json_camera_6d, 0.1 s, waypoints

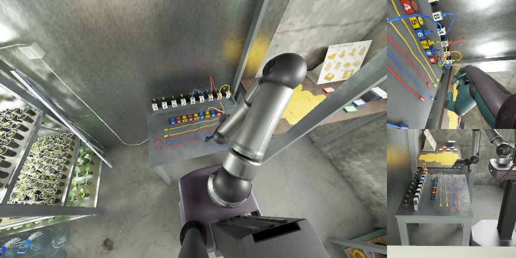R 224 -32 843, 62 14 77, -24 -90 35, 11, tips 17 28 106, 18 66 108, 6 43 74, -10 40 66, -21 39 60. Base. Head -12 58. Camera 855, 0 -53 -85
{"arm": {"position": [0.224, -0.032, 0.843], "rotation": [-0.743, 0.405, 0.532, -0.239, -0.904, 0.355], "gripper": 0.011, "thumb": [0.017, 0.028, 0.106], "index": [0.018, 0.066, 0.108], "middle": [0.006, 0.043, 0.074], "ring": [-0.010, 0.040, 0.066], "little": [-0.021, 0.039, 0.060]}, "base": [0.000, 0.000, 0.000], "head": [-0.217, 1.013]}

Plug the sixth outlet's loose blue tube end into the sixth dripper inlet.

{"arm": {"position": [0.297, 0.030, 0.841], "rotation": [-0.811, 0.435, 0.392, -0.220, -0.846, 0.485], "gripper": 0.012, "thumb": [0.017, 0.028, 0.106], "index": [0.018, 0.066, 0.108], "middle": [0.006, 0.043, 0.073], "ring": [-0.010, 0.040, 0.065], "little": [-0.021, 0.039, 0.059]}, "base": [0.000, 0.000, 0.000], "head": [-0.214, 1.009]}
